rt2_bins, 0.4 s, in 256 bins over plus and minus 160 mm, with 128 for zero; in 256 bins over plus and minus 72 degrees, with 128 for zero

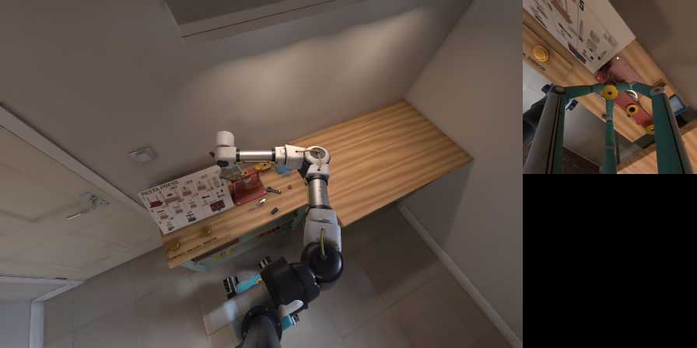R 581 -132 235, 0 0 -100, 23 -97 0, 24, tips 0 -18 198, 16 10 198, -17 9 198. Camera 39 -36 1211, 44 -21 -87, -44 -90 0

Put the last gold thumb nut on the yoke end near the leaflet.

0 128 128 128 128 128 143 214 128 116 131 146 135 134 110 138 135
